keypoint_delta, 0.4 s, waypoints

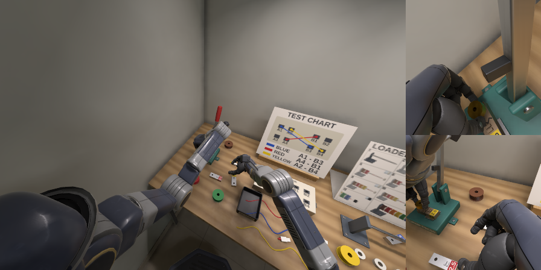R 136 539 356, -56 80 23, 38 0 93, 26, tips 15 18 124, 15 75 126, 6 43 74, -10 40 66, -22 39 59. L -1 600 524, 1 100 0, 80 0 -60, 12, tips 14 -29 124, 16 -67 125, 6 -45 62, -10 -43 56, -22 -42 51. Base. Camera 666, 0 68 73, 100 0 0

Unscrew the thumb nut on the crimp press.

R499499499499500497502500505t499500500i500501500m500501500r500500500l500500500 L501500500487500484509499515t500504500i501498500m500501501r501500500l500500500 B500500500
